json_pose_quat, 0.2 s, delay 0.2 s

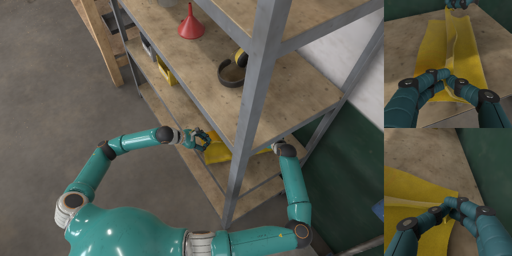R 745 -387 598, 72 38 -58, 62 -72 31, 0, tips 0 -5 143, 12 2 144, -12 8 146. L 628 -147 598, 39 -66 -64, -90 -43 -10, 0, tips 0 5 143, 12 -5 144, -12 -10 147. Camera -5 -294 1737, 51 17 -84, 26 -97 -4
{"right": {"position": [0.745, -0.387, 0.598], "rotation": [0.021, -0.807, -0.373, -0.458], "gripper": 0.000, "thumb": [0.000, -0.005, 0.143], "index": [0.012, 0.002, 0.144], "middle": [-0.012, 0.008, 0.146]}, "left": {"position": [0.628, -0.147, 0.598], "rotation": [0.187, 0.756, -0.499, 0.380], "gripper": 0.000, "thumb": [0.000, 0.005, 0.143], "index": [0.012, -0.005, 0.144], "middle": [-0.012, -0.010, 0.147]}}

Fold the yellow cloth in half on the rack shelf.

{"right": {"position": [0.756, -0.381, 0.586], "rotation": [0.024, -0.811, -0.373, -0.450], "thumb": [0.000, 0.006, 0.137], "index": [0.012, -0.005, 0.140], "middle": [-0.012, -0.006, 0.140]}, "left": {"position": [0.640, -0.141, 0.586], "rotation": [0.189, 0.764, -0.490, 0.375], "thumb": [0.000, 0.002, 0.142], "index": [0.012, -0.004, 0.145], "middle": [-0.012, -0.005, 0.144]}}
